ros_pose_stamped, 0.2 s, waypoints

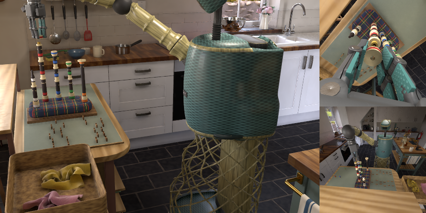R 908 -253 440, -3 3 -100, -81 -59 0, 29. Base. Camera 724 1599 741, -22 -91 -36, -97 23 1
pose: {position: {x: 0.9075, y: -0.2533, z: 0.4401}, orientation: {x: -0.891, y: 0.453, z: 0.021, w: 0.008}}
gripper: {position: 0.0285}
base: {forward: 0.0000, left: 0.0000, turn_left: 0.000}

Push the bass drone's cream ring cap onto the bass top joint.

pose: {position: {x: 0.9143, y: -0.2622, z: 0.4276}, orientation: {x: -0.891, y: 0.453, z: 0.021, w: 0.008}}
gripper: {position: 0.0003}
